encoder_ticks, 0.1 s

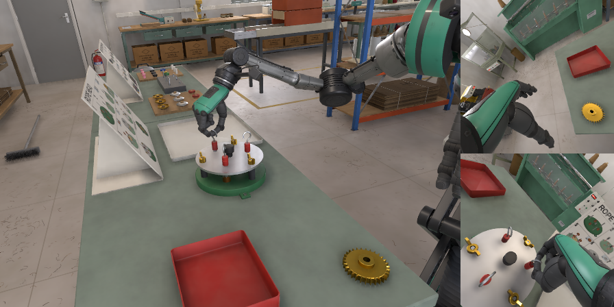R joints 1 51 38 94 61 -80 -18, 433 -582 110, 0 0 -100, 100 -4 0, 0, tips 17 41 107, 19 49 108, 6 45 63, -10 41 57, -22 42 51. L joints 105 29 -79 115 65 -97 82, 461 0 263, 0 0 -100, -100 0 0, 96, tips 15 12 123, 21 -106 124, 4 -106 125, -13 -107 122, -28 -104 102. Torso joints 235. Camera 891 87 468, -54 -71 -46, -77 63 -6
2058,2634,2480,3117,2741,1138,1848,0,17,41,107,19,49,108,6,45,63,-10,41,57,-22,42,51,3240,2374,1155,3356,2784,940,2981,96,15,12,123,21,-106,124,4,-106,125,-13,-107,122,-28,-104,102,235

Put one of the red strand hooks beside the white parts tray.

2063,2642,2483,3118,2745,1129,1853,0,19,52,99,22,41,99,6,45,64,-10,43,57,-21,42,51,3240,2374,1154,3355,2784,940,2981,96,15,12,123,21,-106,124,4,-106,125,-13,-107,122,-28,-104,102,235
